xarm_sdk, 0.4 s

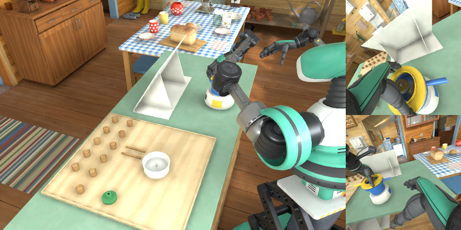R 636 -200 201, -28 71 -65, 92 39 4, 96, tips 15 -12 123, 21 106 124, 4 106 125, -13 107 122, -28 104 102. L 640 79 165, 2 -2 -100, -36 -93 1, 96, tips 14 25 117, 21 -114 119, 5 -115 120, -12 -111 119, -28 -107 100. Base. Camera -385 715 858, 73 -27 -63, -35 -94 0
right.set_servo_cartesian([636.4, -200.1, 201.2, 176.9, -49.4, 115.4])
right.set_gripper_position(850)
right.move_thumb(15.0, -12.0, 123.1)
right.move_index(21.1, 105.7, 124.2)
right.move_middle(4.0, 106.2, 125.3)
right.move_ring(-12.5, 106.7, 121.6)
right.move_little(-28.1, 104.4, 102.2)
left.set_servo_cartesian([640.3, 78.8, 164.6, 179.6, -1.6, -21.0])
left.set_gripper_position(850)
left.move_thumb(14.2, 25.1, 116.7)
left.move_index(20.9, -113.7, 119.5)
left.move_middle(4.5, -115.1, 120.3)
left.move_ring(-12.2, -111.5, 119.2)
left.move_little(-28.1, -107.2, 100.3)
base.move(0.0, 0.0, 0.0)

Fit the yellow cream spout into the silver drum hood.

right.set_servo_cartesian([636.3, -200.1, 201.4, 176.9, -49.4, 115.4])
right.move_thumb(14.9, -11.9, 123.1)
left.set_servo_cartesian([640.7, 78.6, 161.7, 179.5, -1.7, -21.2])
left.move_thumb(13.7, 10.2, 121.7)
left.move_index(20.7, -98.5, 123.7)
left.move_middle(5.2, -105.1, 122.3)
left.move_ring(-11.3, -107.1, 120.5)
left.move_little(-28.1, -107.1, 100.3)
base.move(0.0, 0.2, 0.0)
